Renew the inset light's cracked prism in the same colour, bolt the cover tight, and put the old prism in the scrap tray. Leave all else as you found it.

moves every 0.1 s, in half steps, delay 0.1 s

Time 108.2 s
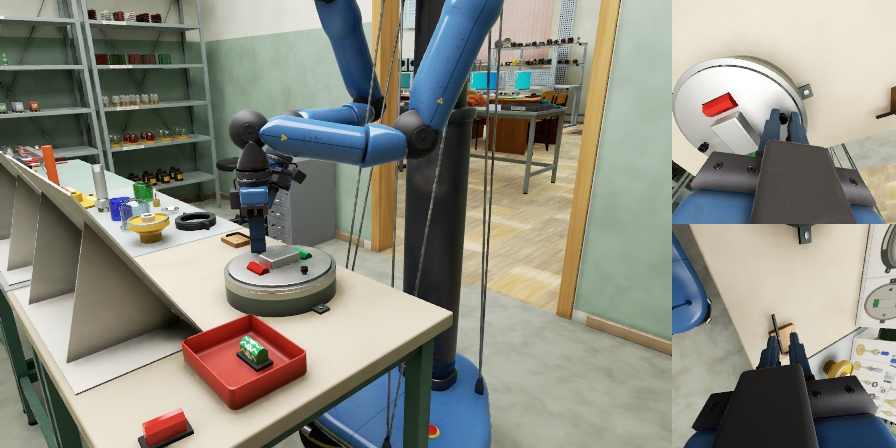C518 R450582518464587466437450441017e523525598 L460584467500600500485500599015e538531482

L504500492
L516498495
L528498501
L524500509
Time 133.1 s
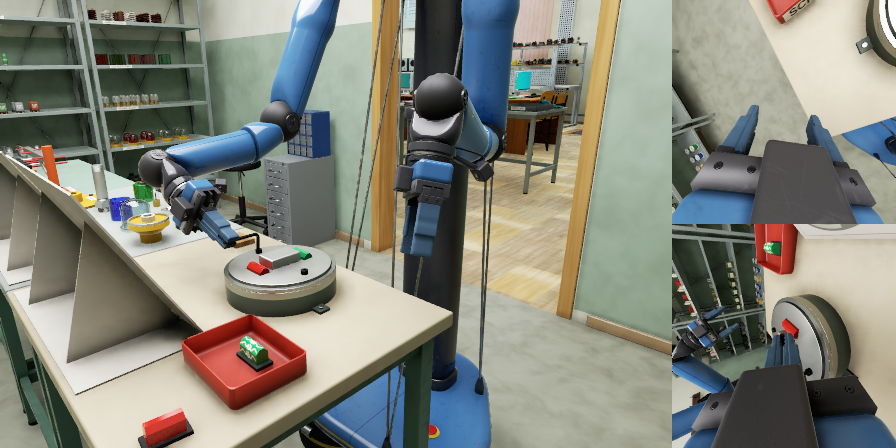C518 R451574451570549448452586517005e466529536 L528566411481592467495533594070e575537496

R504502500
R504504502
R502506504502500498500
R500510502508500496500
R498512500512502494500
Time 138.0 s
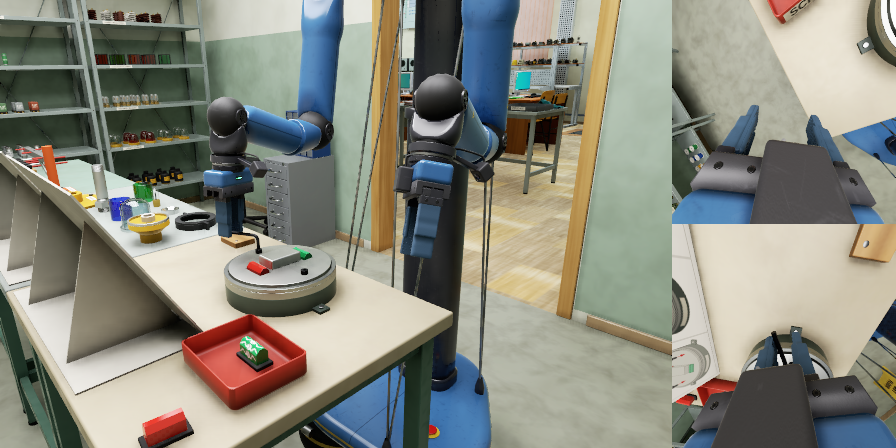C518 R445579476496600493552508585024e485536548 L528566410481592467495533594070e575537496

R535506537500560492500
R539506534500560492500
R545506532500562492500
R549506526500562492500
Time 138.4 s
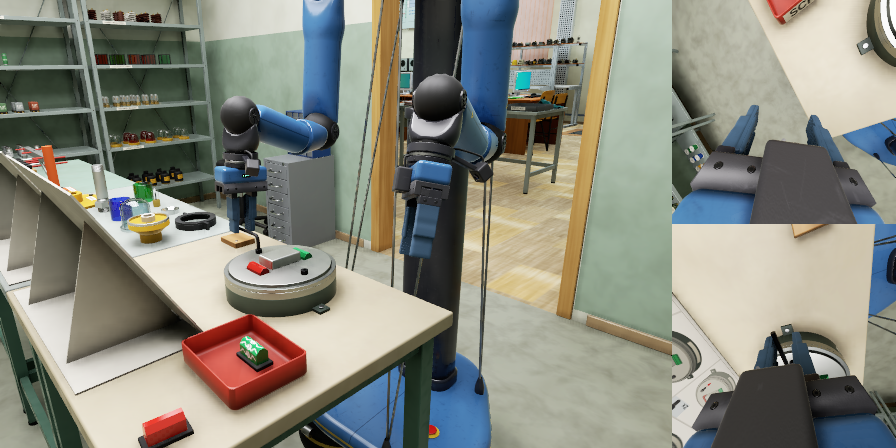C518 R450579481495600493584508553024e489537555 L527566410481592467495533594070e575537496

R549506522500560490500
R551506516500556490500
R544506512500540492500
R534506509500522492500
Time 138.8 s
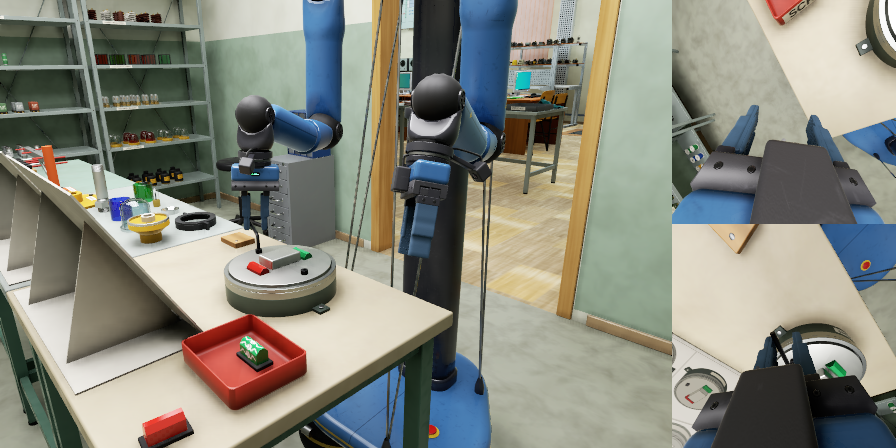C518 R457579484494600493599507513025e491538560 L527566410482592467495533594070e575537496

R528506509502510492507
hold
hold
hold
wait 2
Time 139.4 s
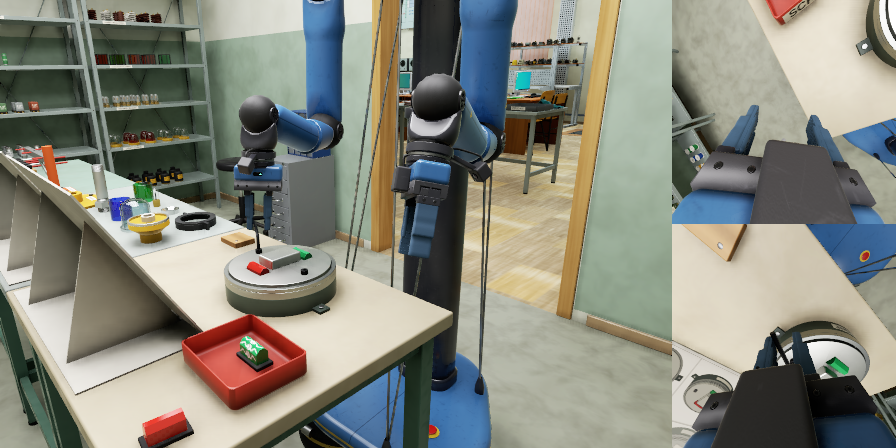C518 R458579484494600493600506507025e492538560 L527566410482592467495533594070e575537496

R506506504502482494500
R490506502502464496500
R484504493502464498500
R485500483500472500500
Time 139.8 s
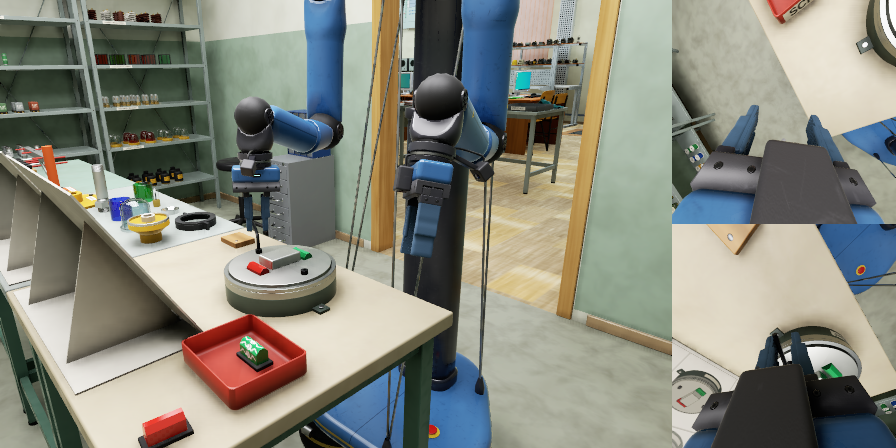C518 R456580484497600494597504523022e491538559 L528566411481592467495533594070e575537496

R493500474498486496500
R505500466498496494500
R511498464498498494500
R511498468496500494478
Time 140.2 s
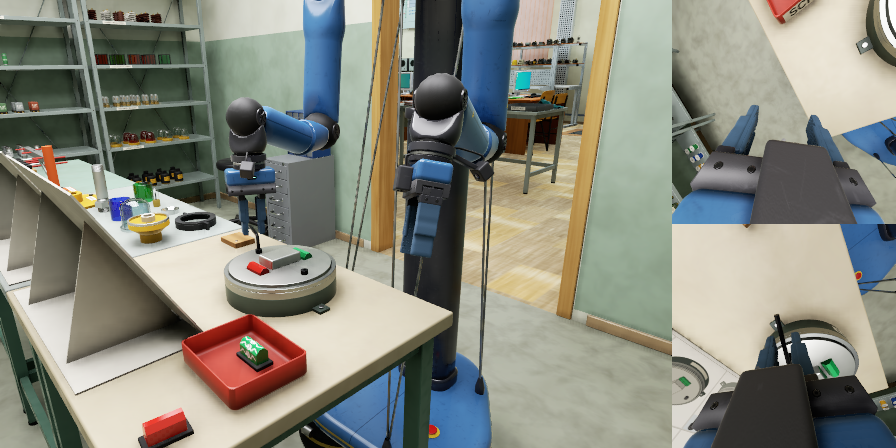C518 R456580477501600493595501533022e488537553 L527566410481592467495533594070e575537496

R507498482
R504498496
hold
hold
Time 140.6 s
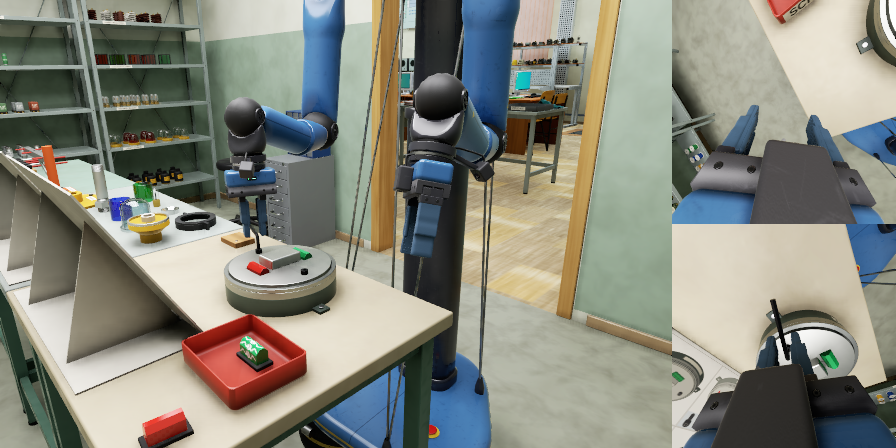C518 R457579475503600491595500532014e488537551 L528566410481592467495533594070e575537496

hold
hold
R498500500500500500500
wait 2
R500498498506500502500
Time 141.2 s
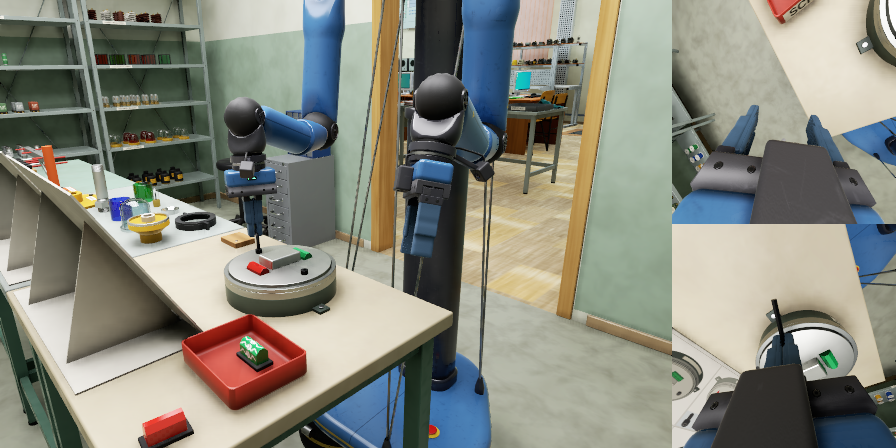C518 R457579475503600492594500533005e488537551 L528566410481592467495533594070e575537496

R500494498512500504500
R500488498510502504500
R500482498508498502500
R500470498502482504500
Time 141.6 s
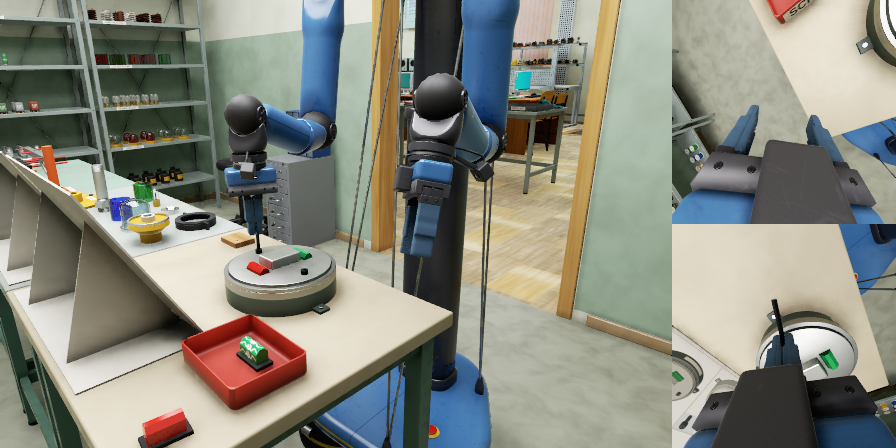C518 R457578474501600499595500533005e487536548 L528566410481592467495533594070e575537496

R502466498496460504500
R512472488496434504500
R523480475498414504500
R531490463500406502500
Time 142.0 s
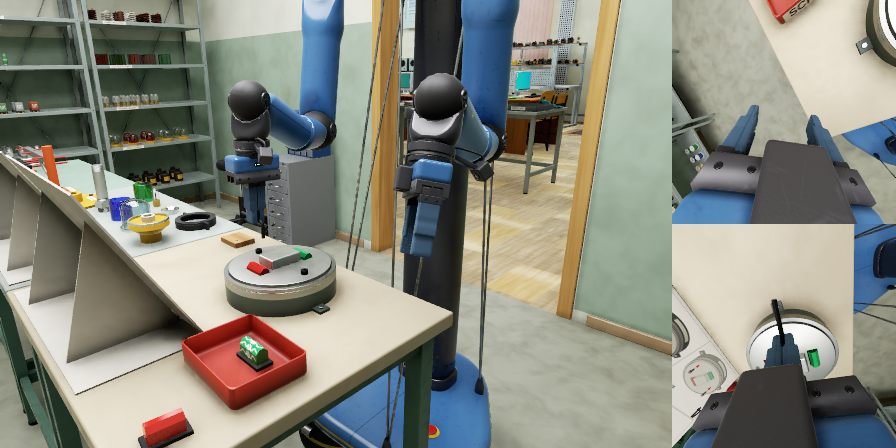C518 R460571472498600496569504573005e487536545 L528566411481592467495533594070e575537496

R538498457504402500500
R540500456504400500500
R538498455504400500500
R538498457504400500500
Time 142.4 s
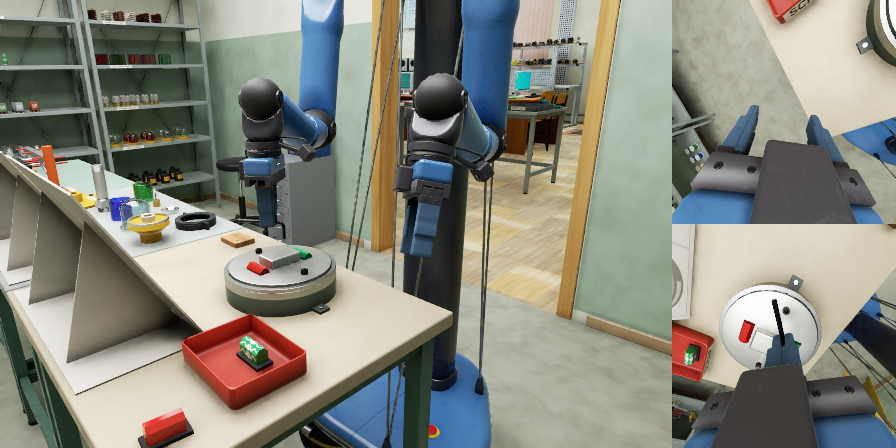C518 R467571463500600498509502600005e487534539 L528566410481592467495533594070e575537496

R538498457502402500500
R538498455500402500500
R540498456500400500500
R540498458500400500500
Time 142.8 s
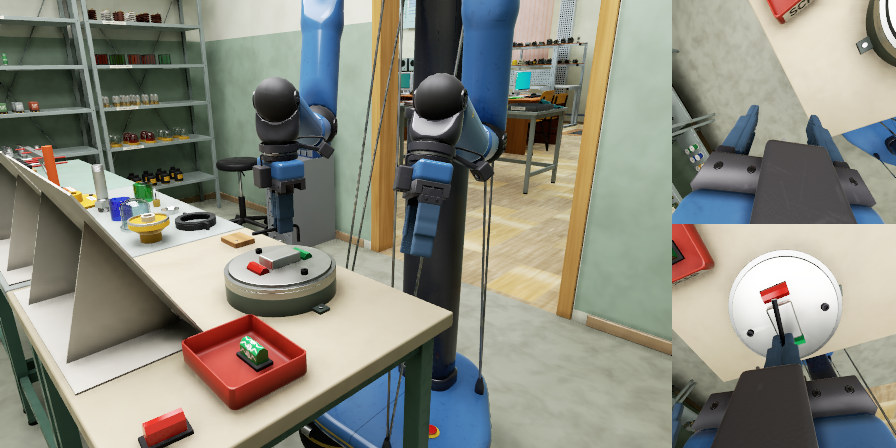C518 R477570452500600500430500572005e488531529 L528566411481592467495533594070e575537496

R538498457500400500500
R538498455500400500500
R538498455500400500500
R538498457500402500500
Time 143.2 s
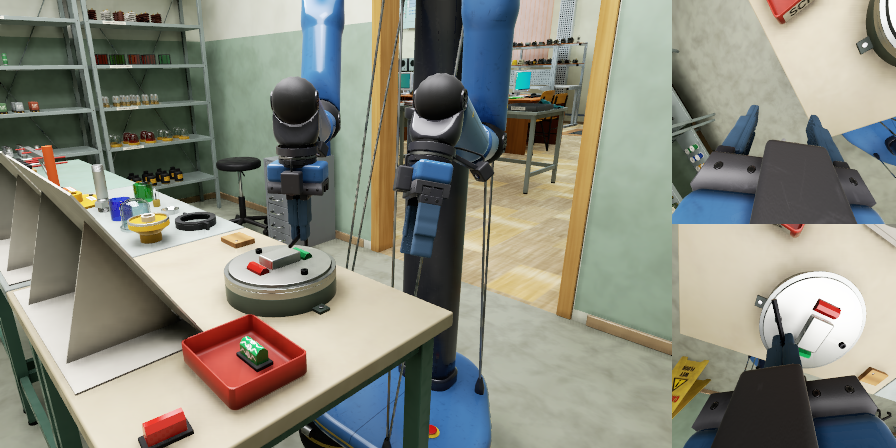C518 R484570443500600500401500512005e490528522 L528566410481592467495533594070e575537496

R538500459500402500500
R529506467500410500500
R519514477498422500500
R508518488498438498500
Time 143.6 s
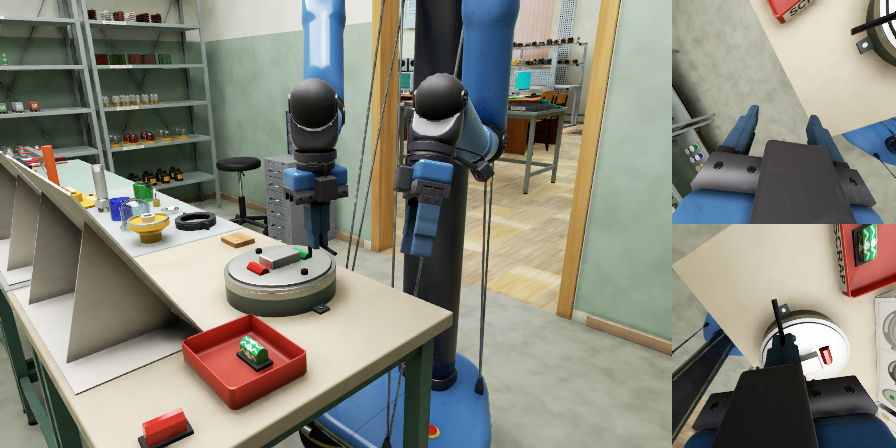C518 R491571435500600501417500445005e492524514 L528566410481592467495533594070e575537496

R502520498500456500500
R500512502500476500500
hold
hold
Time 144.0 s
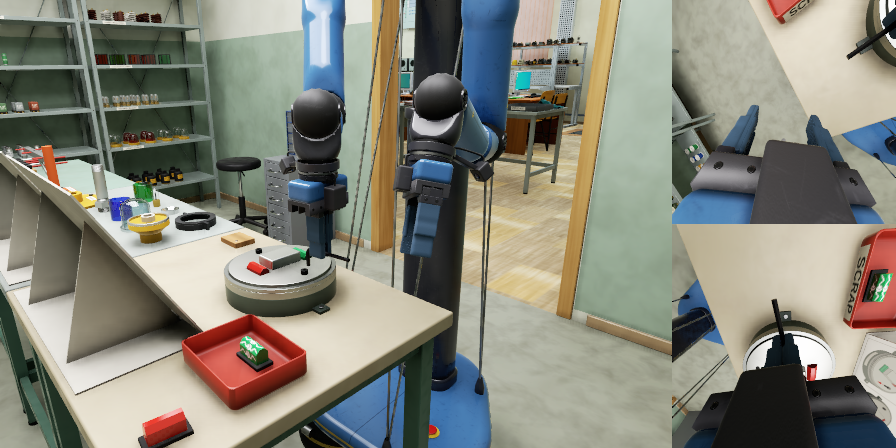C518 R492575434500600500436500423005e493523514 L528566411481592467495533594070e575537496

R500500500
hold
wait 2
R492506508492500492500
R483510513485500483500
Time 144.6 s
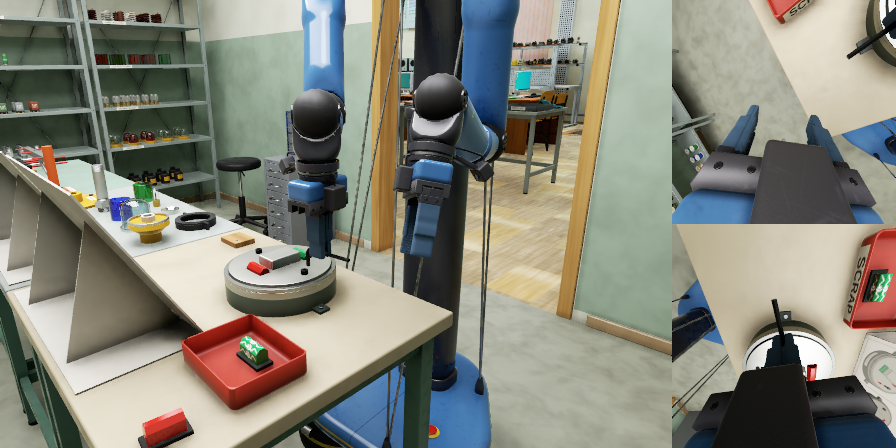C518 R492575434501600499436500424005e493523514 L528566410481592467495533594070e575537496

R486510509489500486500
R496506504494500494500
hold
R504504502
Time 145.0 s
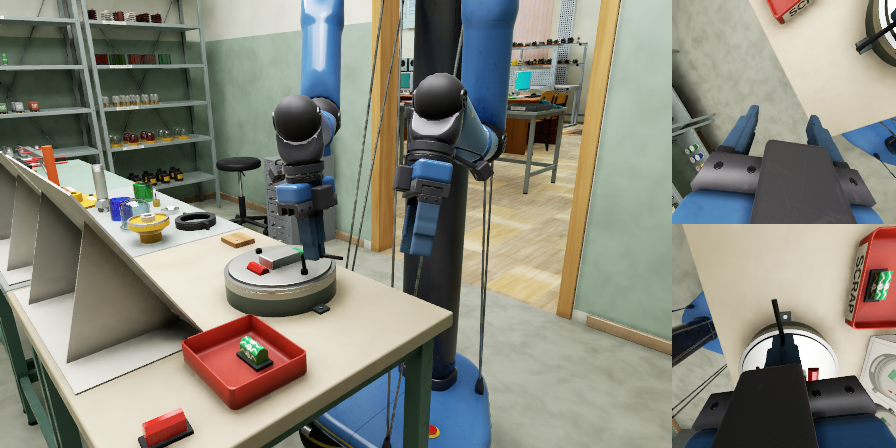C518 R490577436509599492435500424005e490527520 L527565411481592467495533594070e575537496

R504504504
hold
R498504504
R496504504502500500500
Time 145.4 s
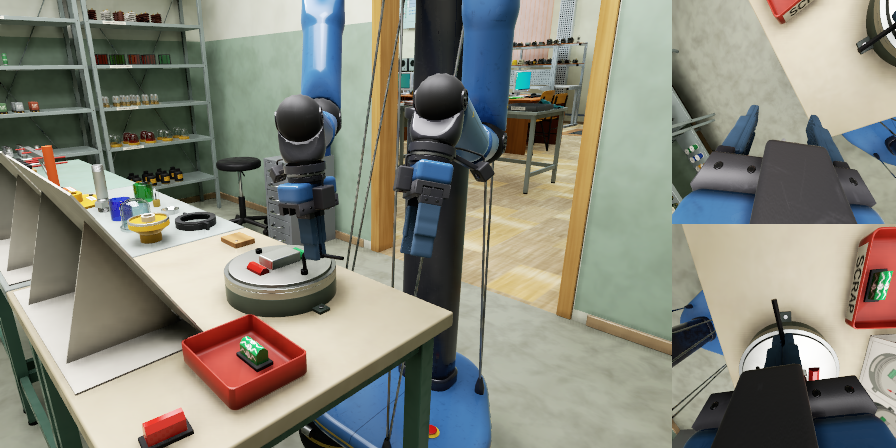C518 R490577436509599492436499424005e490527521 L528566410481592467495533594070e575537496

R498506502508500506500
R500508500512502512500
R498508496512514512500
R496506494510526508500
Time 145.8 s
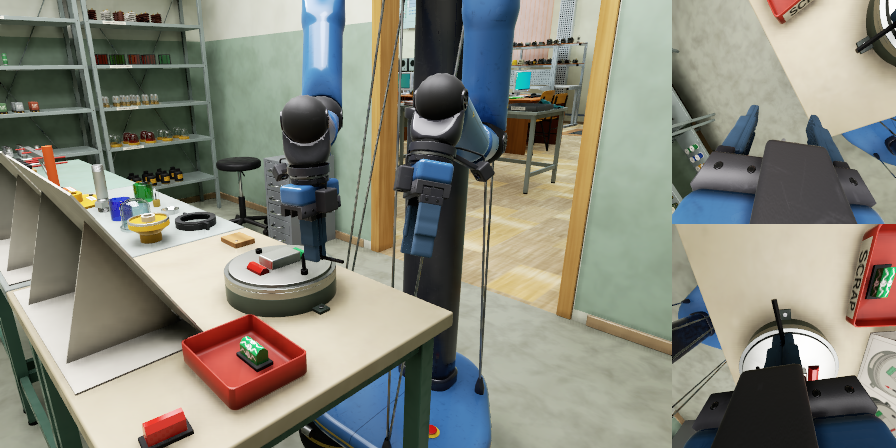C518 R490577436503600497434500425005e491526518 L528566410481592467495533594070e575537496

R494506494504532504500
R494504496500534502500
R494504496500534500500
R492504496500532500500
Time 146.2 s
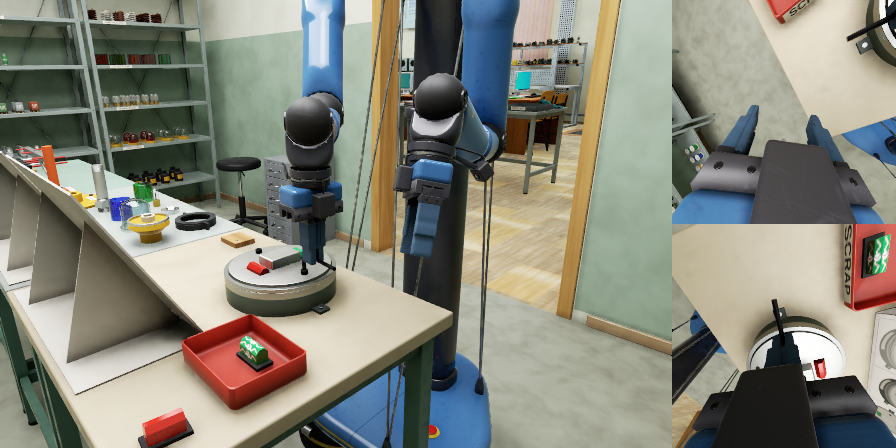C518 R488578435500600500416500445005e491523514 L527566411481592467495533594070e575537496

R492502496500532500500
R492500498500532500500
R492498498500532500500
R492498498500536500500
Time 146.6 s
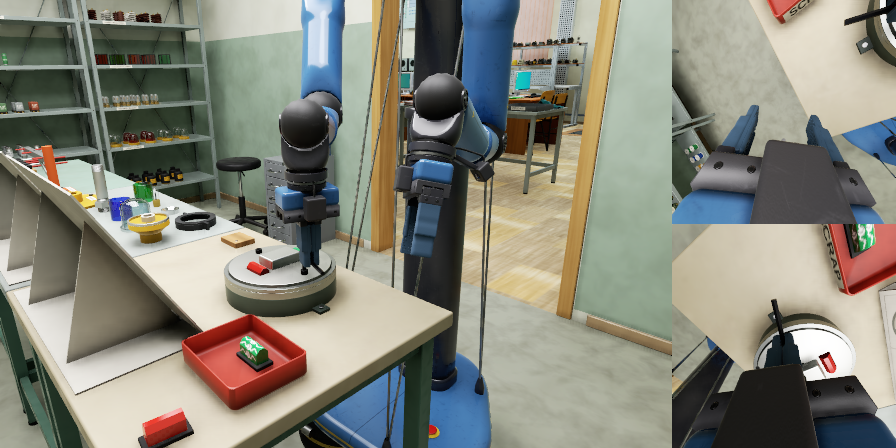C518 R487578434500600500406500466005e491523514 L528566410481592467495533594070e575537496

R490498498500538500500
R490498498500536500500
R490498500500536500500
R490498500500538500500
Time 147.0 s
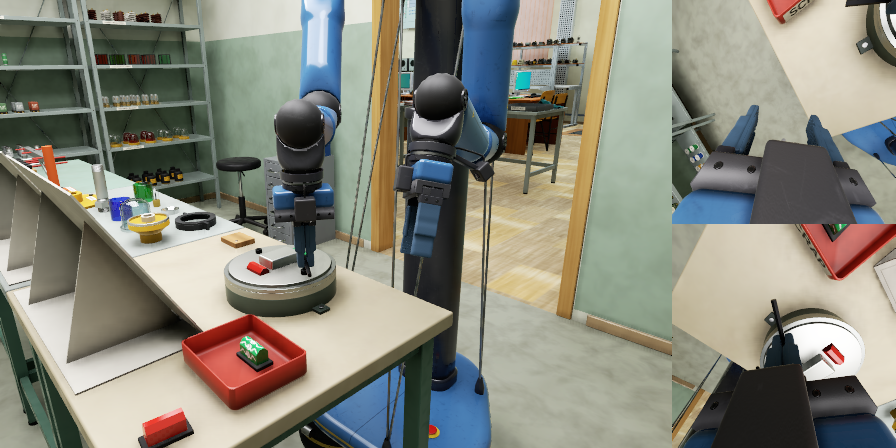C518 R485578434500600500401500490005e490523513 L528566410481592467495533594070e575537496

R490498500500538500500
R490498502500538500500
R490498502500540500500
R490498502500540500500
